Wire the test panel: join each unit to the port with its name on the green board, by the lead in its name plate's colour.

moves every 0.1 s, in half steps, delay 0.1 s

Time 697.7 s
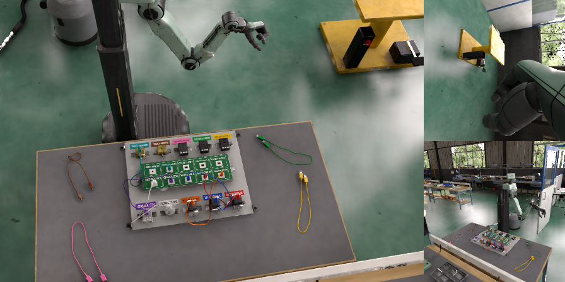C561 R596929632556575465553500585016t520532649i520581650m508552589r486548579e507956624

B552499488
B548499488
B540500490
B530500493
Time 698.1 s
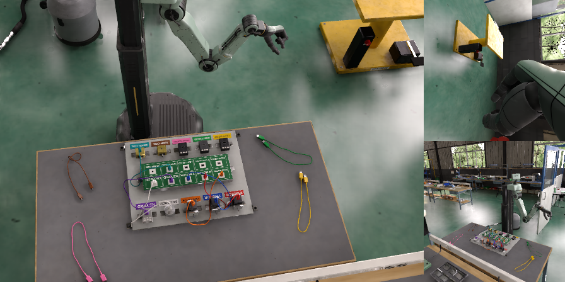C561 R623929627554575463557500582016t520532649i520581650m508552589r486548579e531956623

B519500495
hold
hold
hold
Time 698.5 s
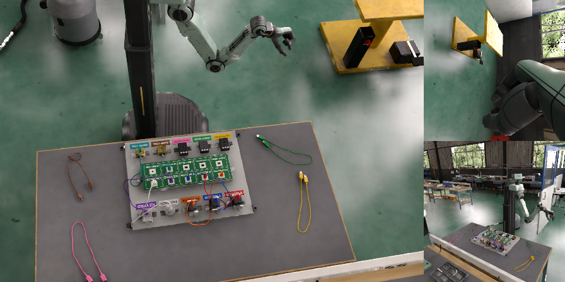C561 R629929626554575462558500582016t520532649i520581650m508552589r486548579e540956623

hold
hold
hold
hold
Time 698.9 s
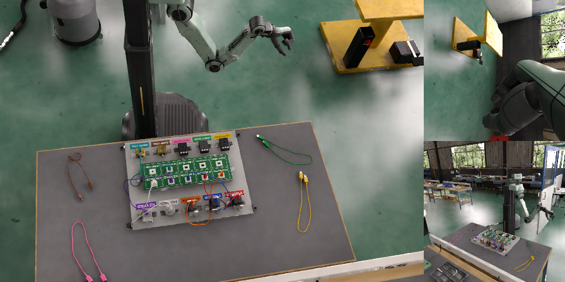C561 R629929626554575462558500582016t520532649i520581650m508552589r486548579e540956623

hold
R500506500
R500520500e499518501
R500536500e500536500
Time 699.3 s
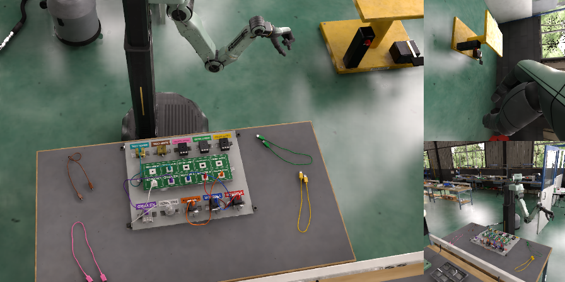C561 R629930626554575462558500582016t520532649i520581650m508552589r486548579e539957623

R500546500e497544500
R500548500e494544500
R500544500e497542500
R500534500e506538500
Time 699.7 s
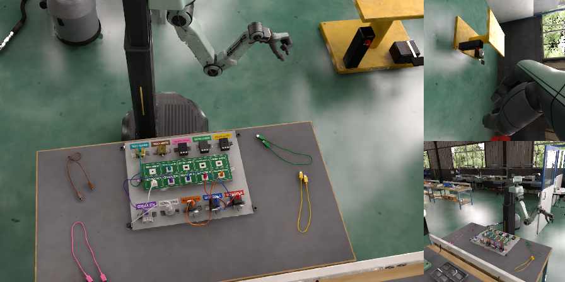C561 R629941626554575462558500582016t520532649i520581650m508552589r486548579e538966623

R500516500e513524499
hold
hold
hold
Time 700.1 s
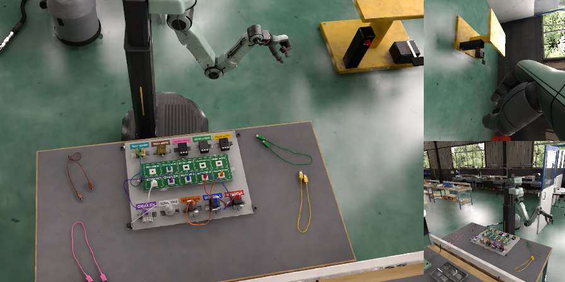C561 R629944626554575462558500582016t520532649i520581650m508552589r486548579e540971623

R500502500
hold
R498494489
R494486470500502500500
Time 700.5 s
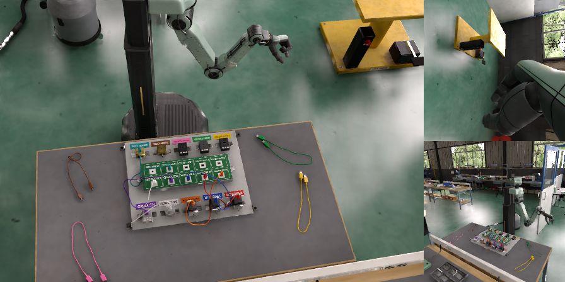C561 R629944626554575462558500582016t520532649i520581650m508552589r486548579e540971623

R489478439500504497500
R484476408502506496500
R479480388501508499500
R477488376501510499500
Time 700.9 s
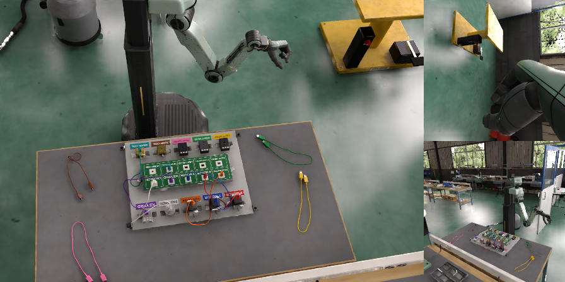C561 R626939613554574461560498580016t520532649i520581650m508552589r486548579e541970616

R478496372501512499500
R478502372501512501500
R477506373503510503500
R478512372503510506500
